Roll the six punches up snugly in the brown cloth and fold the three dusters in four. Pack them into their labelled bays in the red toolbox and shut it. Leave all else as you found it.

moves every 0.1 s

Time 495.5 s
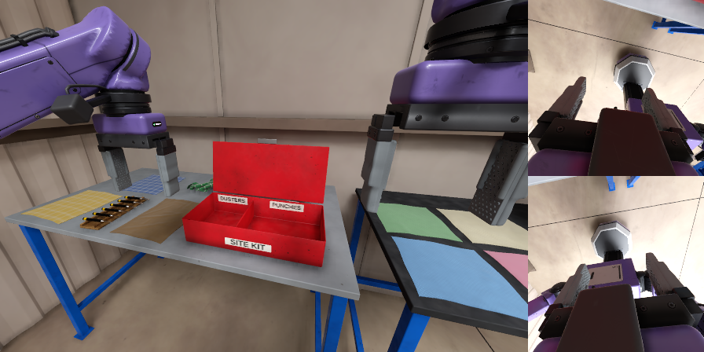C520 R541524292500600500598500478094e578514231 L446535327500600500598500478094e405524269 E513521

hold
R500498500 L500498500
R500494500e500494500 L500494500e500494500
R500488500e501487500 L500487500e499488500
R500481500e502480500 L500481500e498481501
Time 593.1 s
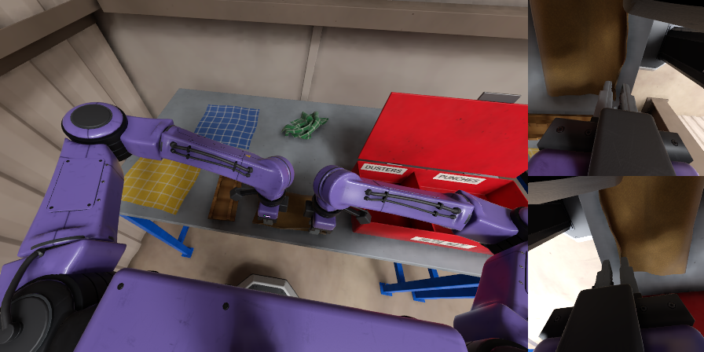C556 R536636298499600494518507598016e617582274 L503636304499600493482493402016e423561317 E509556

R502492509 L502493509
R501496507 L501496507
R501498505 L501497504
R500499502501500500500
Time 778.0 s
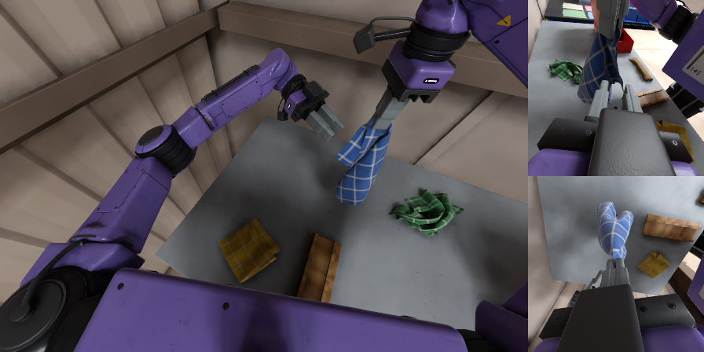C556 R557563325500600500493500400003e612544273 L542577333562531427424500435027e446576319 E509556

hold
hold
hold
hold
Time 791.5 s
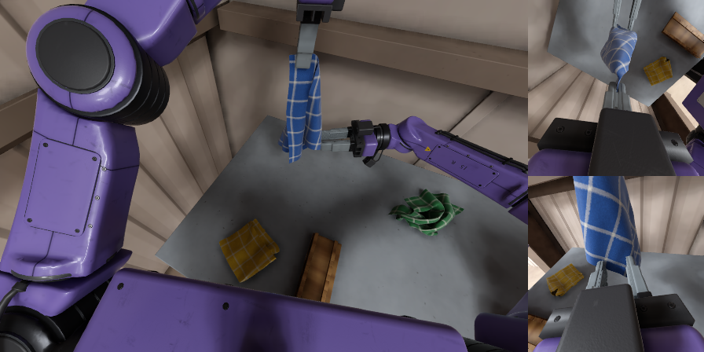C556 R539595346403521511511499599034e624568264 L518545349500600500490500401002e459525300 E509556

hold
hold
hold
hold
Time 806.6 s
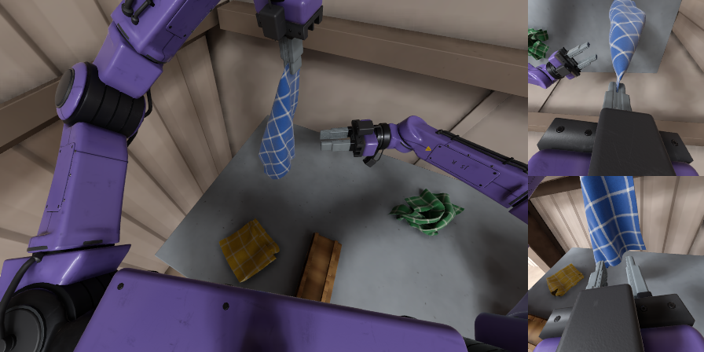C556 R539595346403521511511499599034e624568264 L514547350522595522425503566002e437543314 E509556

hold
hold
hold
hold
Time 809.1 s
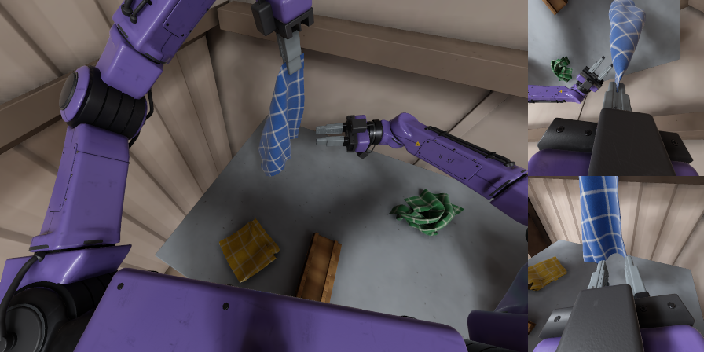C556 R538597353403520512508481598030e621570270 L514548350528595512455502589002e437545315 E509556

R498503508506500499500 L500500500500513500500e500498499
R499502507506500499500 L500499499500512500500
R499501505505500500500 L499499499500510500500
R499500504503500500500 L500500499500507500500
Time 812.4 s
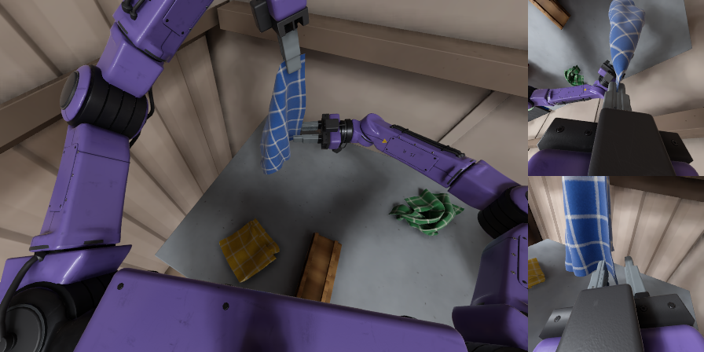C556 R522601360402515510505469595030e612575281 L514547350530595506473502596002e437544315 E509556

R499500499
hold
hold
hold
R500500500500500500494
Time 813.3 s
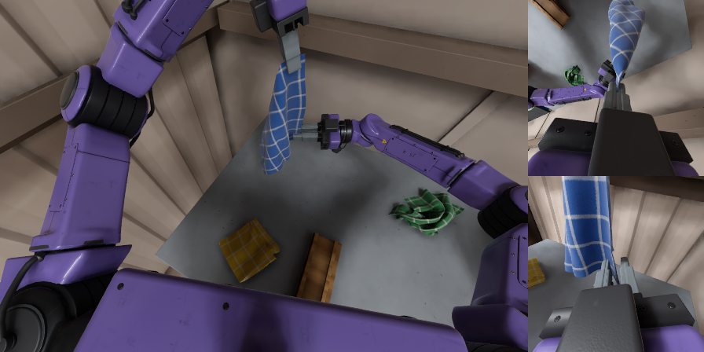C556 R521601360402515510505469595018e612575281 L514547350530595506473502596002e437544315 E509556

R500499500500500500494
R500500500500500500495
R500500500500500500496
R500500500500500500497
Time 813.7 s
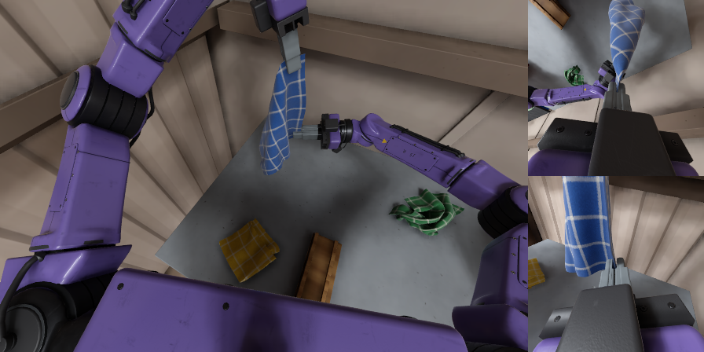C556 R521601360402515510505469595005e612575281 L514547350530595506473502596002e437544315 E509556

hold
R500500499500500500497
hold
hold
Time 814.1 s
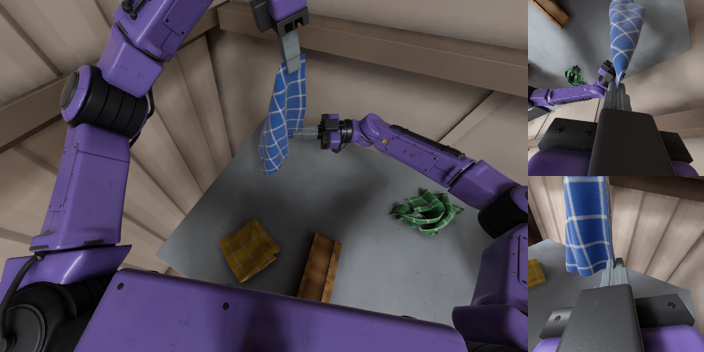C556 R521601360402515510505469595002e612575281 L514547350530595506473502596002e437544315 E509556

R500500500500500500504
hold
hold
hold
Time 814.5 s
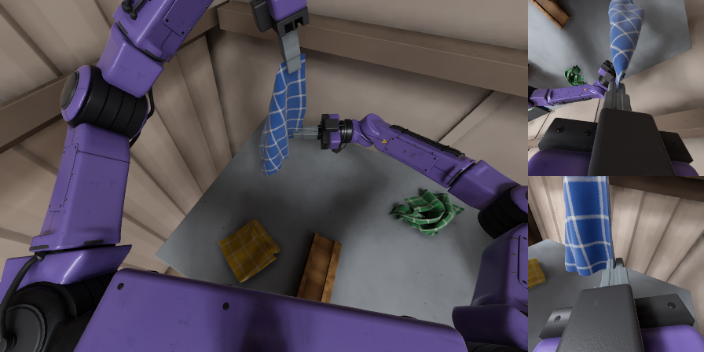C556 R521601360402515510505469595002e612575281 L514547350530595506473502596002e437544315 E509556

hold
hold
hold
hold
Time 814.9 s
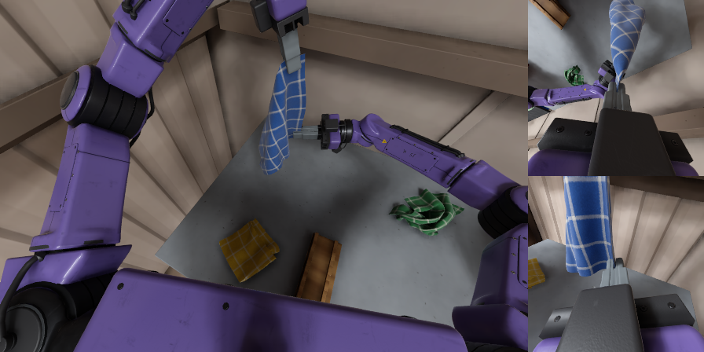C556 R521601360402515510505469595002e612575281 L514547350530595506473502596002e437544315 E509556

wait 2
R501499499500500499500 L500501500
R504499499499501497500 L500501501500499499500
R508498498498502495500 L500502503499497499500
R513497497497503492500 L499502505499496498500
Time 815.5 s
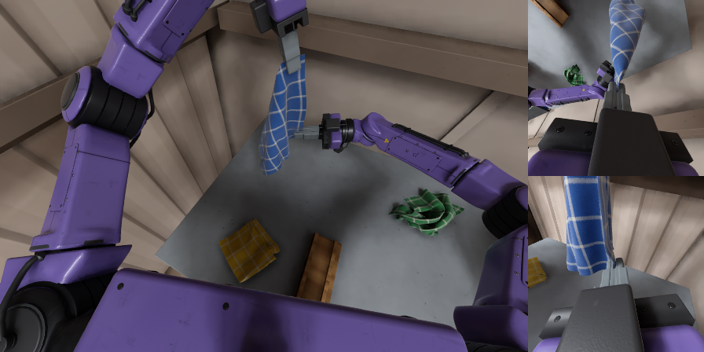C556 R523600360402518511506470595002e613573280 L514548350531595506471503596002e437545315 E509556

R519496496495504490500 L500504506499494497500
R522495494494505488500 L500505507499493496500
R525495494493506486500 L500506508499492495500
R525494494493506485500e510474484 L500507509499491495500
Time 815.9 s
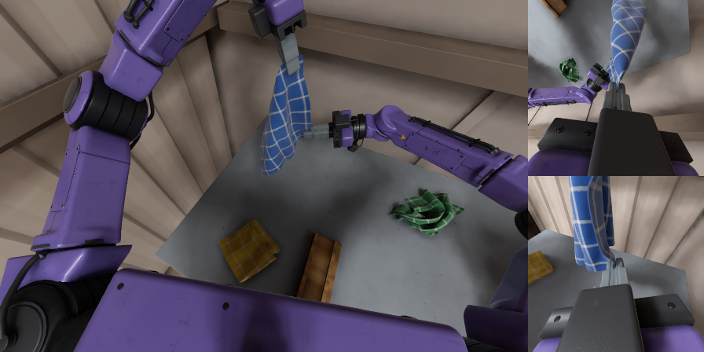C556 R530599358407532516508476597002e617565275 L514550353534594508464506593002e435547316 E509556

R525493494493506484500e508475485 L501507509499491495500
R525493494493506484500 L501508509499491495500
R525493494493506484500 L502508509499491495500
R525493494492506485500 L502508508499491495500
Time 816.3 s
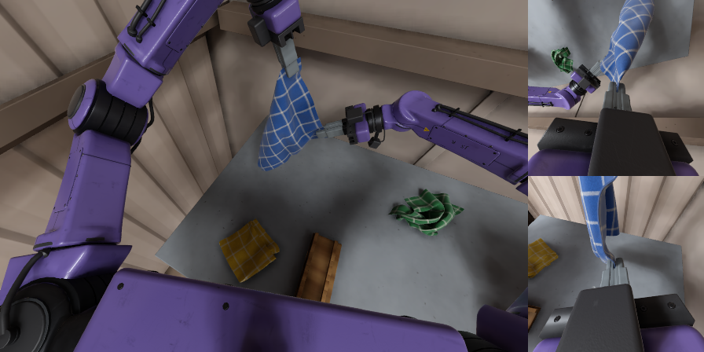C556 R539597356415549519511482598002e620556269 L514552356538592510455509589002e433551317 E509556

R524492494492506485500 L502508508498491495500
R524492494493506485500 L502509508499491495500
R523492494493506484500 L502509509499491495500
R522491494493506484500 L503510509499491495500
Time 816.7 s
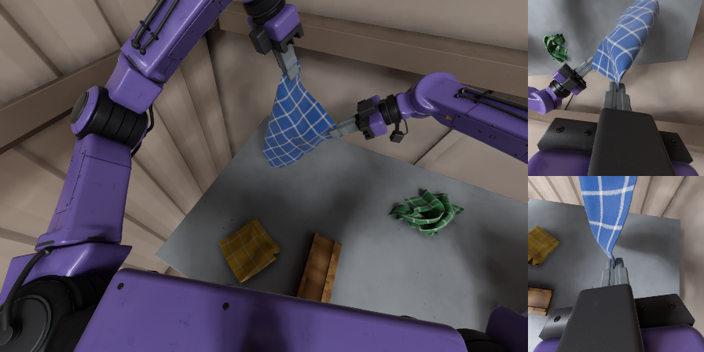C556 R549594354430568520517489598002e619547265 L515556360543589514444514582002e431554317 E509556

R521490494492506484500 L504510508498491495500e498513502
R521490495492506484500 L505511508498491495500
R521489495492506484500 L506512508499491495500
R520488495493506485500 L507513508499491495500
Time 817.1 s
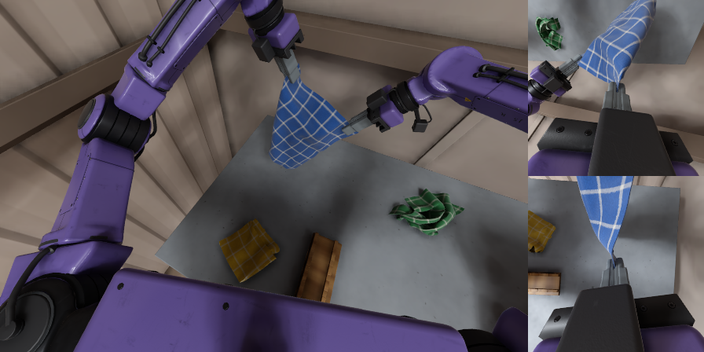C556 R556590352444581518523494597002e616538263 L517559362547587517437519576002e431558318 E509556

R519487495493506485500 L507513507499491495500
R518487495493506485500 L507514507499491495500
R517487495492506484500 L507514507499491495500
R517487496492506484500 L508514508499491495500
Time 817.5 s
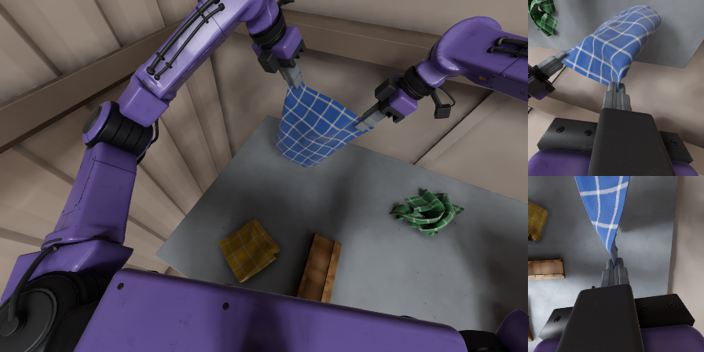C556 R564585350464592514530497595002e611531263 L520565365550584522430525567002e429562318 E509556

R516487496492506484500 L509514508499491495500
R516487496493506485500 L510514507499491495500
R515486496493506485500 L510515506499491495500e501513501
R514487496493506486500 L510514505499492495500e502514501
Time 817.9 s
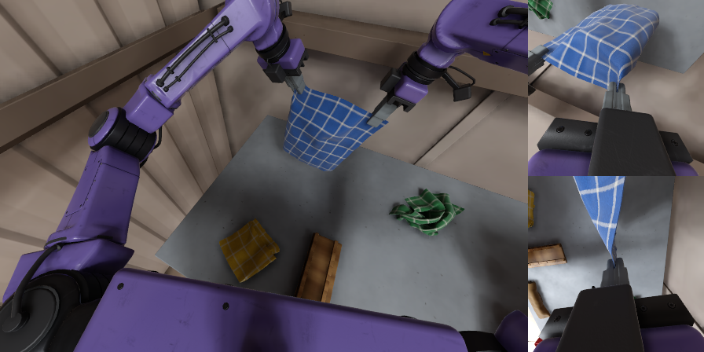C556 R570580348484598507538500593002e604524264 L523570368552581526424530558002e430566319 E509556

R511488497494505487500 L509512504499493496500
R509491498495504490500 L508510504499494497500
R506494499497503493500 L505508503499495498500
R504496499498502495500 L504505502
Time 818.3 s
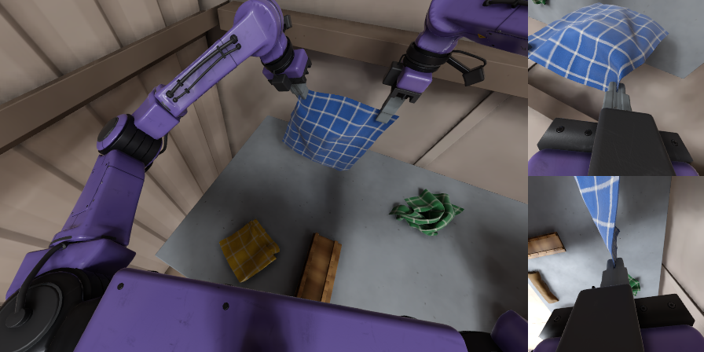C556 R574577347498600501543500590002e598520266 L527575370554579529421534551002e431569319 E509556

R502497499 L502502500500499499500
hold
R500499500
hold
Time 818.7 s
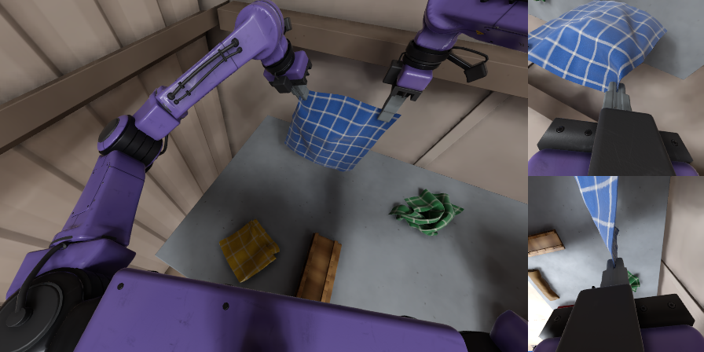C556 R574576347500600500543500590002e597519266 L527575370554579530421535550002e430570319 E509556

hold
hold
hold
hold
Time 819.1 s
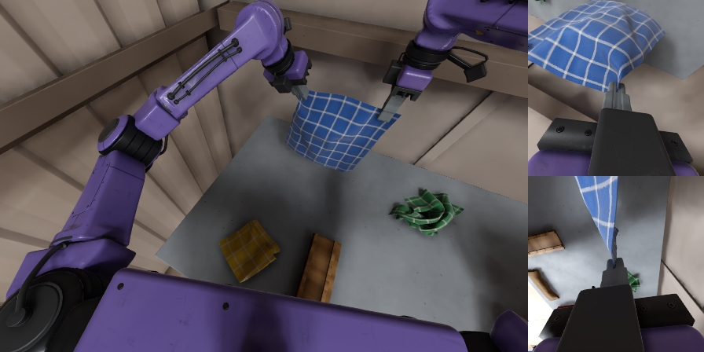C556 R574576347500600500543500590002e597519266 L527575370554579530421535550002e430570319 E509556

hold
hold
hold
R500502500 L500502500499500500500
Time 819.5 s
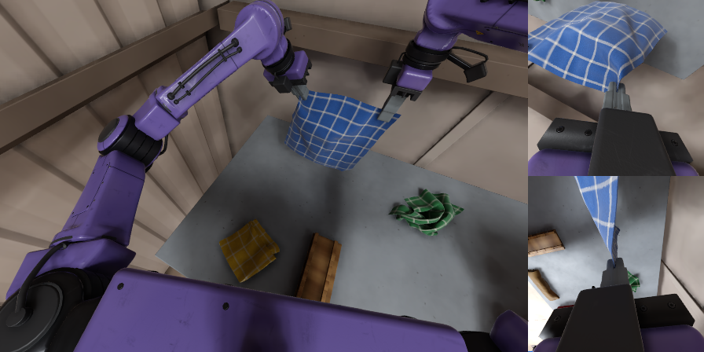C556 R574576347500600500543500590002e597519266 L527575370554579530421535550002e430570319 E509556

R500505499 L500505500498500500500
R499510498 L499510499496501499500
R498515496 L498515497495502499500
R497520494e508505498 L496521495494502499500
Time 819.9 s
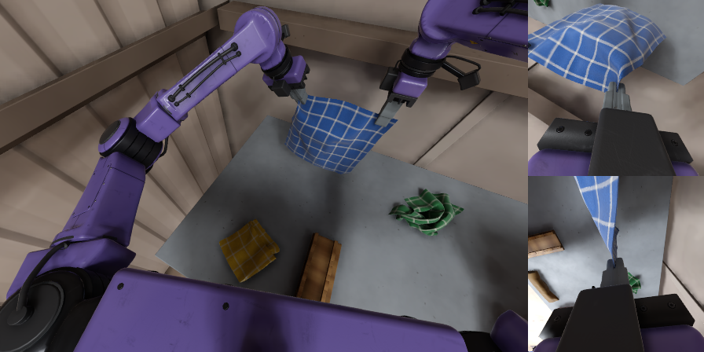C556 R574580347500600500543500590002e598520266 L527579369555579526422538550002e430571319 E509556

R495523491e509506497 L495525492493502500500
R494525487 L494527489494502500500
R492525484 L494526485495501502500
R491522481 L491523482497500503500e486513496
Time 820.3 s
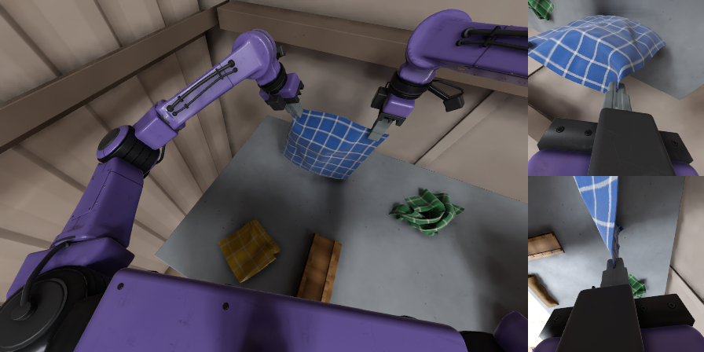C556 R572590342500600500543500590002e601521264 L524589365555582519422541548002e426576318 E509556

R489520479 L490520479498500503500
R489518477 L488519477499500504500
R488518477 L488518476499501504500
R489517477 L488518476499501504500
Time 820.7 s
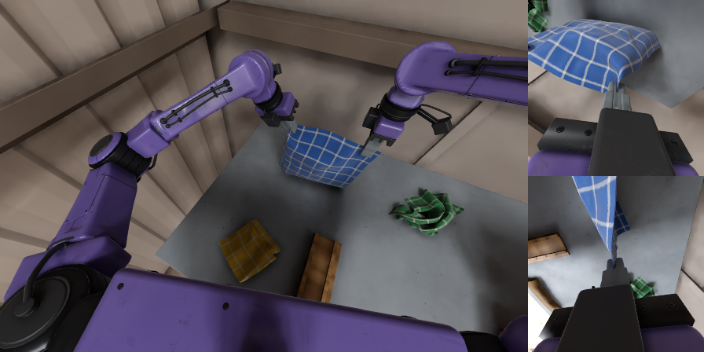C556 R568596335500600501543499590002e604521261 L521595358551584518421538548002e421579316 E509556

R489518477 L489518477498500504500e486507495
R489518477 L489518477498500505500e487506495
R489518477e506502494 L489518477498500505500e489505496
R489518477 L488518477498500505500e487503495
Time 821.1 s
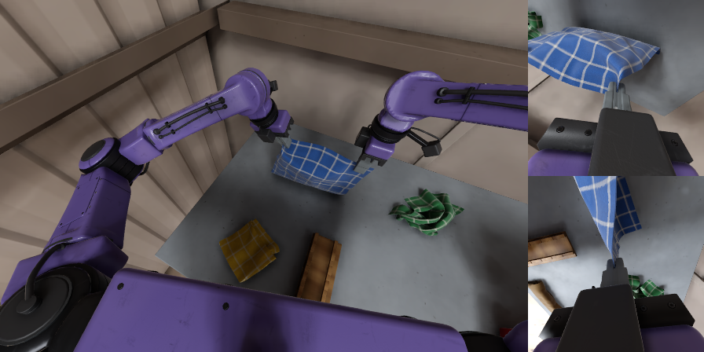C556 R564603325500600500543499590002e605520258 L516603348546587516419534547002e415581315 E509556

R488518476 L489518477498500505500e490502496
R488518477 L489518478498500505500e491502496
R488518477 L489519477498500506500e491503496
R489518477 L488519478498500506500
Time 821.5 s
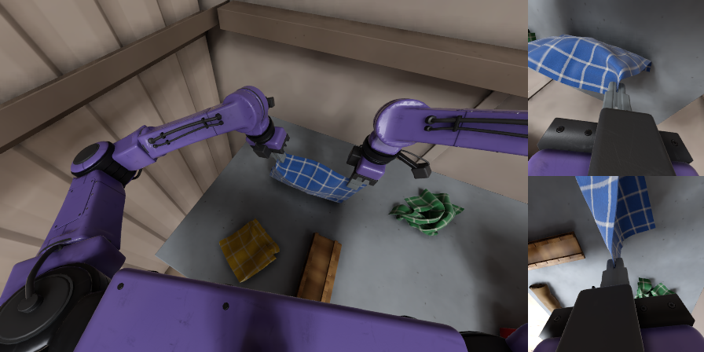C556 R559610317500600500543499590002e606521256 L512610340541590514417530546002e411582313 E509556

R489518477 L489519477498500506500
R490518478 L489518478497500506500
R490517479 L489517479497500507500
R491515481 L491515482498500506500
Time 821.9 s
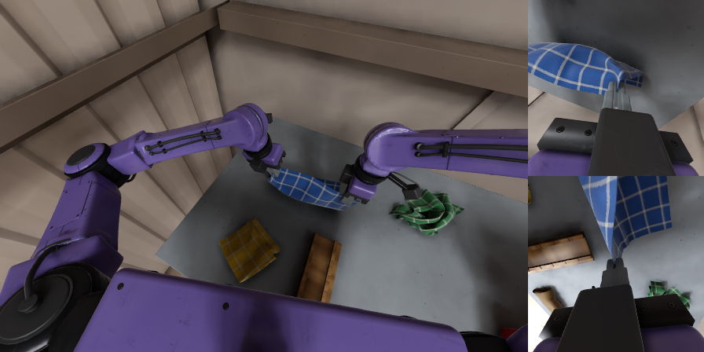C556 R556617309500600500543499590002e606520256 L508616332533594512414525545002e409582312 E509556

R493512485 L493513485498500505500e498502499
R495509489 L495509490499500503500e500503499
R496505493 L496506493499500502500e500503499
R498503497
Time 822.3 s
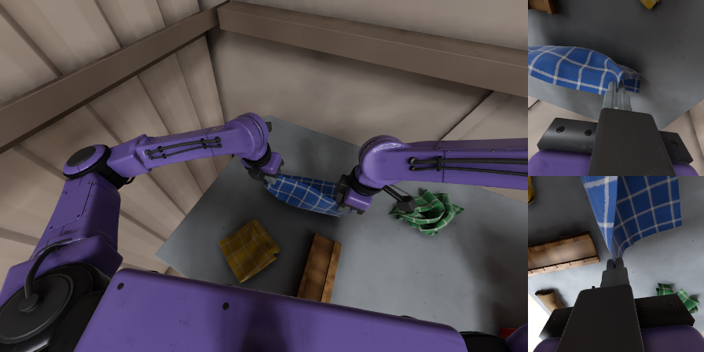C556 R554620305500600500543500590002e605520256 L506620328530595511414522545002e408583311 E509556

L499501499500500501500
R500500500
hold
hold
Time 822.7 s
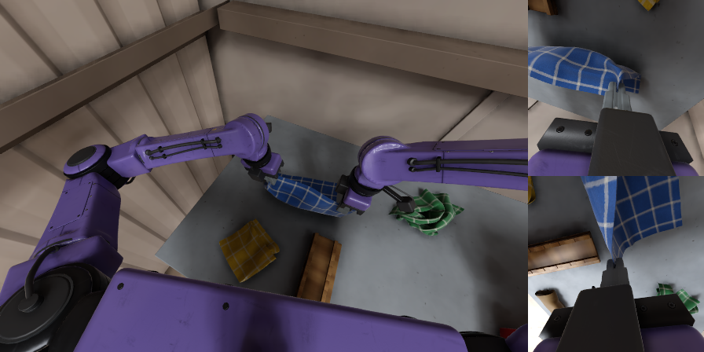C556 R554620305500600500543500590002e605519256 L506620328529595511413522545002e408583311 E509556

R500500502499500500500 L500500500499500500500
R500502504498499501500 L500502501499499500500
R501504509496497501500 L499504502498498500500
R502506513494496502500 L499507503497497499500
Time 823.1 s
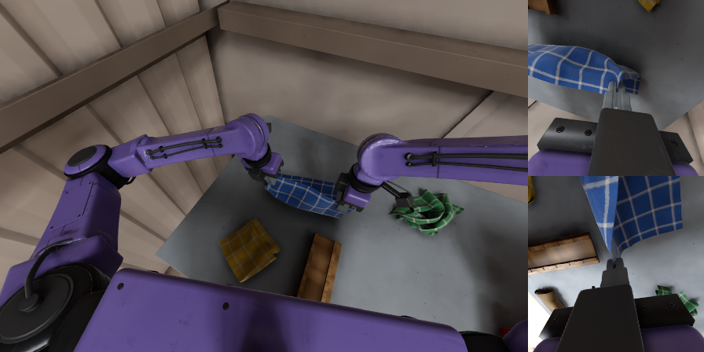C556 R554621306499600498542502591002e605521258 L506620328529595510413522544002e408583311 E509556

R503508518492495502500 L499509505496496499500
R503510521491494503500e500519526 L499511507495495498500
R503512523490493503500e498522528 L499512509495495498500
R504514524490494504500 L499513510494495498500
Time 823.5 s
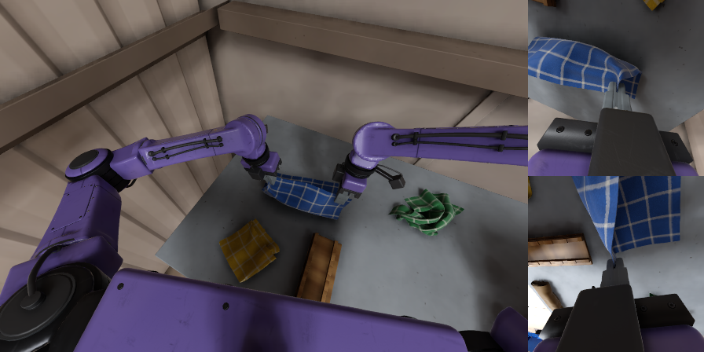C556 R555625315497599484534516593002e605527267 L506625331531595505411527537002e408585311 E509556

R505515524490494503500 L500514511494496497500
R505516524490495503500 L501514512494496497500
R505516523490495503500 L501515513495496497500
R505517522490496504500 L501516513495496497500
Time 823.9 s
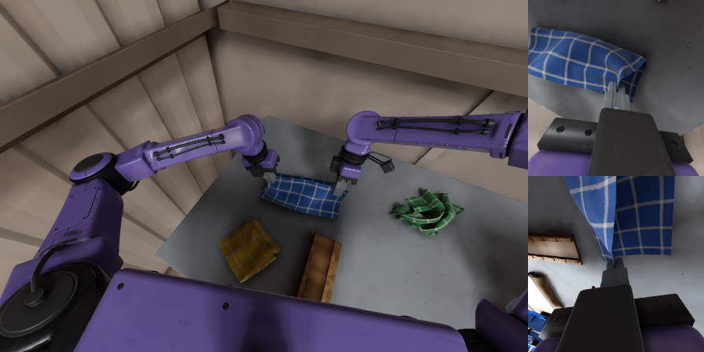C556 R557630323494595471527530592002e601535278 L506630335534594500410533530002e408588310 E509556

R505519521490497504500 L501518514494496496500e502515496
R504520520490497504500 L501520514494496496500
R504522518491497503500 L500522514493497496500
R503522515492497503500 L500523513494497497500
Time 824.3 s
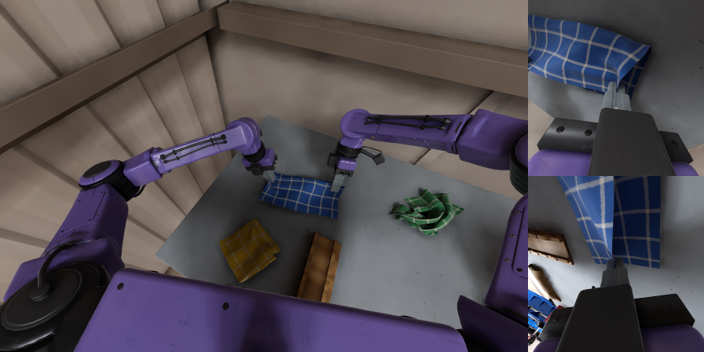C556 R558638330491590458521543588002e596545287 L506638341539592493411539523002e409593309 E509556

R502520512494498502500 L501521510494498497500
R502516509496498502500 L502518508496498498500
R501512505498499501500 L501512505497499499500
R501508503499499501500 L501507503
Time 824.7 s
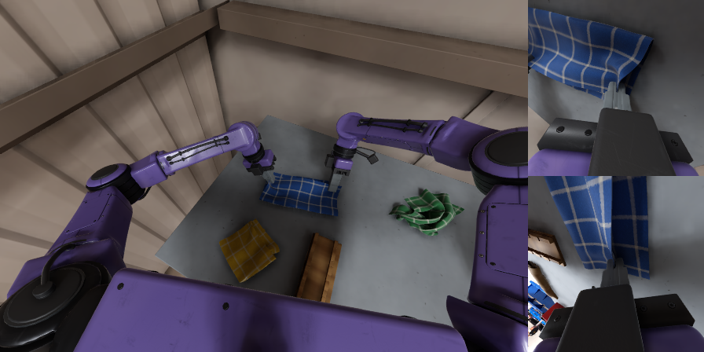C556 R559644333490588453518548586002e592553292 L506644343541591489411542519002e411596308 E509556

L500503501
hold
hold
hold
hold
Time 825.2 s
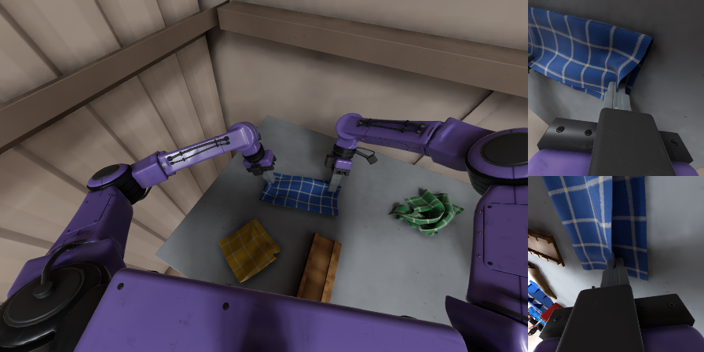C556 R559645334490588453518548586002e592554293 L506645344541591489411542519002e411596309 E509556

R500500501500500499512 L500500501500500501512
R501500502502500499500 L499500501500500502500
R501500505504500499500 L497500503501500503500
R502500507507500499500 L494500504502500505500
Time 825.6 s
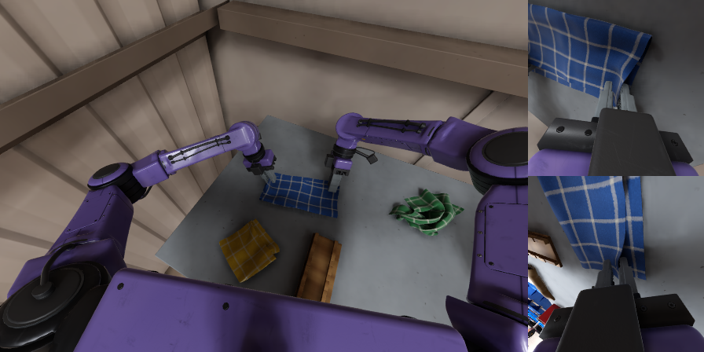C556 R559645335491589456518545587014e592553292 L506645345538592489410540519014e412596309 E509556

R502501510510500498500 L491501504503500509500e504497503
R503501512514500497500 L490502504503500511500e506494505
R503502513516500497500e510490491 L489503503503500513500e508492506
R503501513517500497500e510489491 L488502503504500514500e508489507
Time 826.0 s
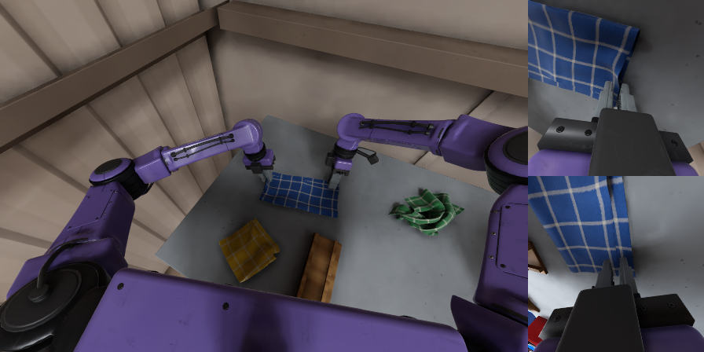C556 R560645339494595469519531593014e594550290 L503645346527596492406528520014e413593311 E509556

R503501515517500496500e508488491 L486501502505500515500e508489507
R503498516517500496500 L485498503505499516500
R502491512515502496500 L488492502504499514500
R501484506513504497500 L493485501503500512500
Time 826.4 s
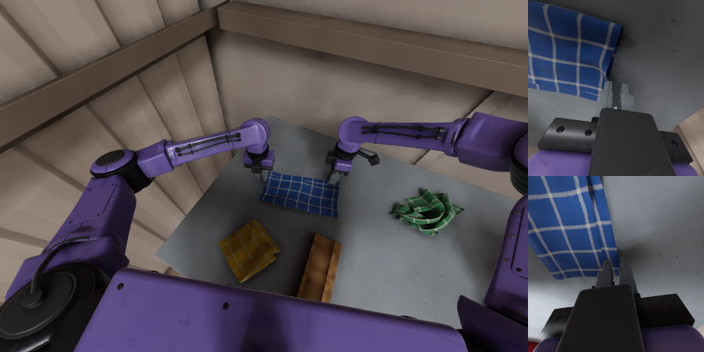C556 R561644344498600492522508597014e596545287 L497644347507600499402507521014e416589313 E509556

R500478501510507498500 L499478500502501508500
R500476498507509498500 L502476500501500505500
R499479494504512499500 L505479500501500503500e507489504
R497483491501515500500 L507483500
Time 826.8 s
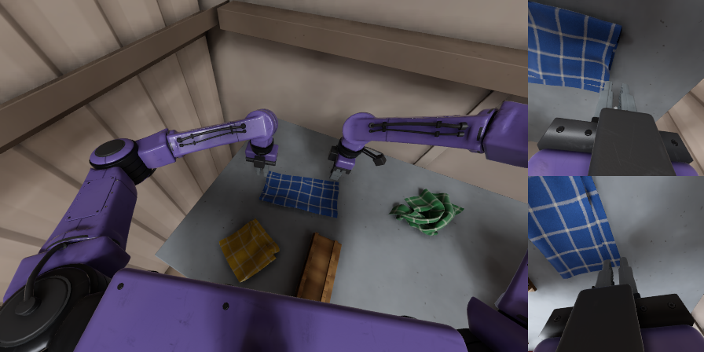C556 R561636344500600501532499595014e597537282 L498637347501600500402501521014e419582316 E509556

R495488487500517501500 L509487501
R494490485500518501500 L512490502
R493492483500518500500e498486491 L513492503
R492493482500517500500 L514493504
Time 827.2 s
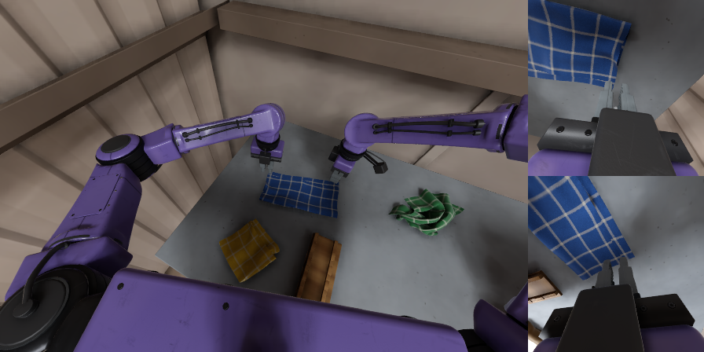C556 R559632338500600501554499584014e596531279 L502632348500600500402500521014e423580317 E509556

R491495481499517500500 L514494505
R491496479499517500500 L515496505
R491497479499518500500 L515497505
R491497478500518500500 L516497505
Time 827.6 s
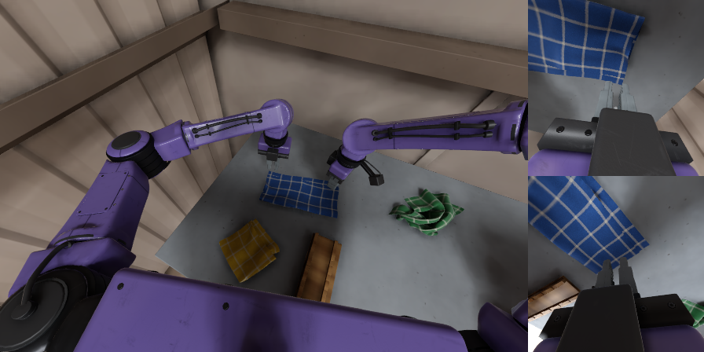C556 R556631330500600501572500570014e594525275 L508631350500600500402500521014e429579318 E509556

R491498478500517500500 L515498506e518502502
R491498479499516500500 L515498505
R492499482499514500500 L513499504
R494499486499512500500 L511499504
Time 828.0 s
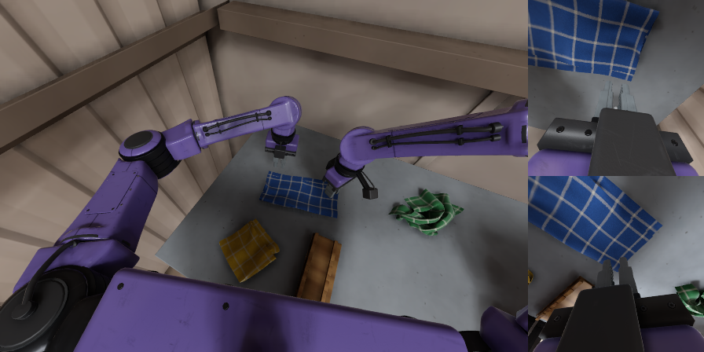C556 R552630323500600501584500554014e590520272 L513630352500600500402500521014e435579319 E509556

R495500490500508500500 L507500503
R497500493500505500500 L505500502
hold
hold
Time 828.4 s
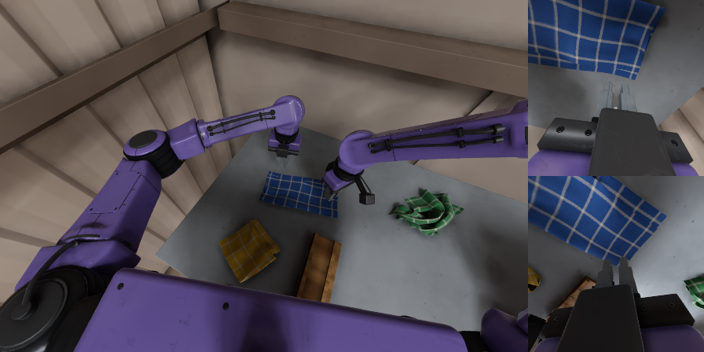C556 R551630321500600501587500548014e588518271 L515630352500600500402500521014e438579319 E509556

hold
R498500500499501500528 L501500500500500500528
R496501499500503500500 L503500499
R493501499500506500500 L506501498499500500500
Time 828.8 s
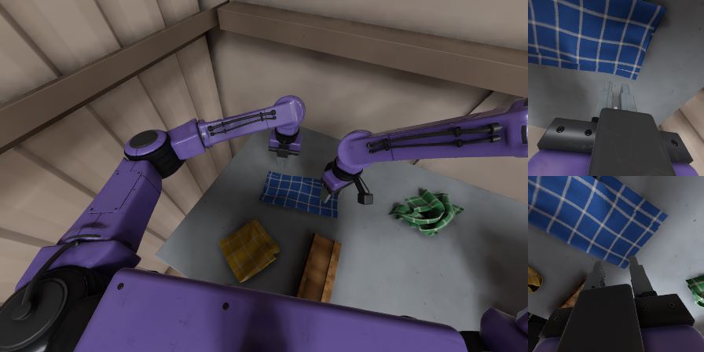C556 R551630321500600500589500546042e587518272 L515630352500600500402500521014e438579319 E509556

R490502498501509500500 L508502497
R485502498501513500500 L512503497498500500500
R482504497501516500500e482497504 L515504496498500500500
R480504497501517501500e480497505 L516504496498500500500
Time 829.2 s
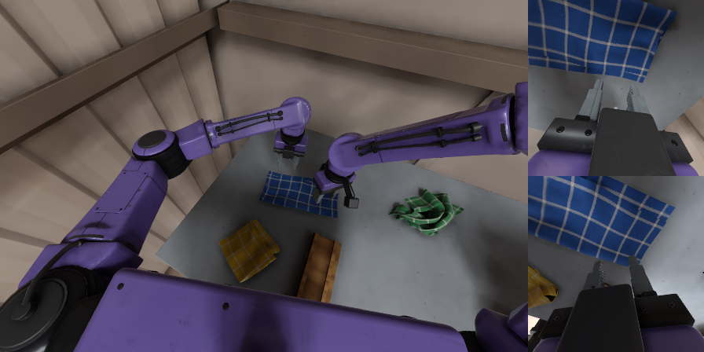C556 R545631320500600501595499531042e581516273 L520632351500600498402500521042e442579319 E509556

R480505497500518501500e478497505 L517505495498500501500
R479505497501518501500e474496504 L518505495498500501500
R479506497501518500500 L518506495498500500500
R479507496501518500500 L517507496498500500500
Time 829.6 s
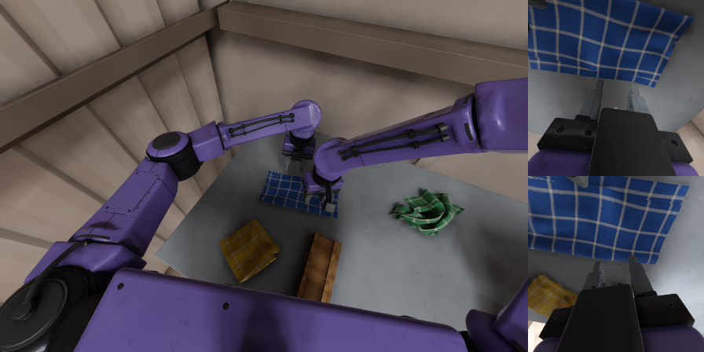C556 R538633319500600502599500511042e572515274 L526633349499600495402500521042e449579318 E509556

R479508497501518500500 L517508496498500500500
R479510497501518501500 L517510495498500500500e519507495
R480512497501518501500 L517512495498500500500e519509494
R485514497501514501500 L514515496
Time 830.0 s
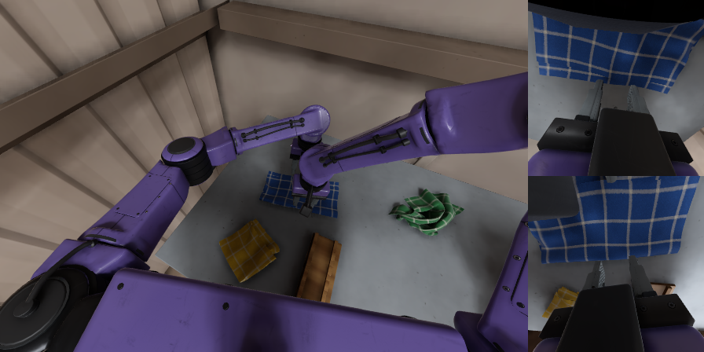C556 R530638317501600503599500485042e561515276 L533638348498600492402500521042e457582316 E509556

R490516498501509500500 L511516498
R495516499500504500500 L506516499
R498515500 L503515499500500500500
R500513500 L501513500
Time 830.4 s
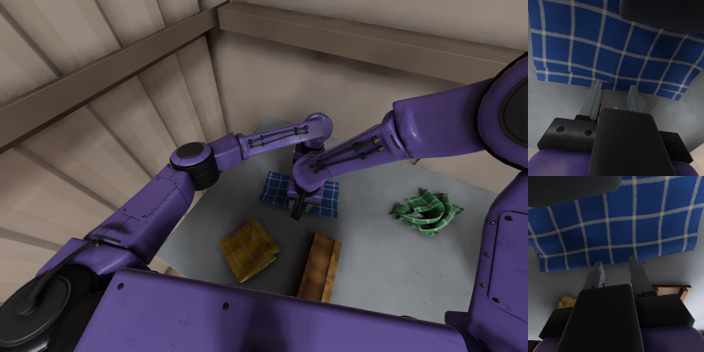C556 R528643317501600503598500479042e555518279 L535643347498600492402500521042e461584315 E509556

R501512500 L501512500
R501510500 L501511500
R501508500 L500509500
R501506499 L500506500
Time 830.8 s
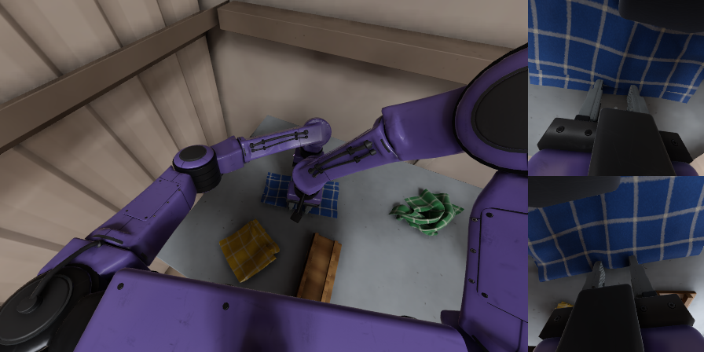C556 R528647317501600503598500479042e554520281 L535647347498600492402500521042e461586314 E509556

R501504500 L500504500
hold
hold
hold
R500501500500500500497 L500501500500500500497
